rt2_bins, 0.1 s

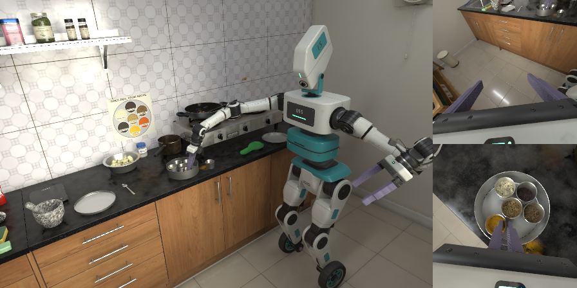R 667 -358 44, 25 -20 -95, -74 -67 -5, 13. L 333 528 232, 60 -42 -68, -63 -78 -8, 128. Base. Camera 1202 1089 849, -41 -82 -40, -88 47 -6

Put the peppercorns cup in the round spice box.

0 127 129 133 128 128 128 213 128 128 128 128 128 128 0 128 128 128
